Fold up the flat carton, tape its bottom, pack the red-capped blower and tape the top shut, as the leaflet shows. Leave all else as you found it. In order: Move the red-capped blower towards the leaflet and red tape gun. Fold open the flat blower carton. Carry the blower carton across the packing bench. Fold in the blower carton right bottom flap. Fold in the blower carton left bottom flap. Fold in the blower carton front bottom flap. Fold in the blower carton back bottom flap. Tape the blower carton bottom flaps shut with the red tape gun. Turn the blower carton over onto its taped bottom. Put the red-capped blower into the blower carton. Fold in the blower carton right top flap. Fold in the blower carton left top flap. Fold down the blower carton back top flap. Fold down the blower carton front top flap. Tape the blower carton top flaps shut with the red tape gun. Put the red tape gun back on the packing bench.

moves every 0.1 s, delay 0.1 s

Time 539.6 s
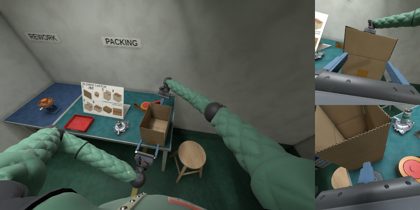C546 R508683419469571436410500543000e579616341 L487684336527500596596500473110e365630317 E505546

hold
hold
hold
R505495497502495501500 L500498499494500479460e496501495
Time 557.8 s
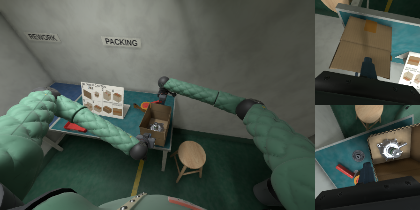C546 R513670409501600500473500404000e615605335 L488675346520564574404500526000e369590344 E505546

R494506471 L507504522e505492506
R494512470 L508504526e506493506
R494516473 L507504529e505492506
R495519477 L507508524e507497505
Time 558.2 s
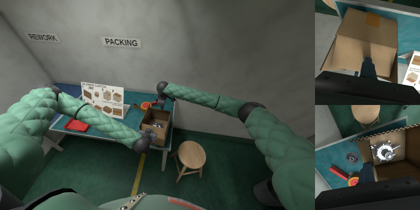C546 R510672401501600501473501404000e617608332 L490677354520565574404500526000e371588346 E505546

R496521481 L506514517e508504503
R498524485 L504519510e508509502
R499524489 L503520506e507510501
R500522493 L502519502e506510500
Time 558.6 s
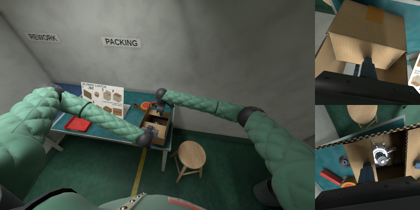C546 R508681393501600501473501404000e617613329 L492681363520565574404500526000e373589347 E505546

R500518495500500500533 L501517500e504510499
R500510494 L501511498e504507500
R499504491499500500540 Le503502501
R499500488500500500540
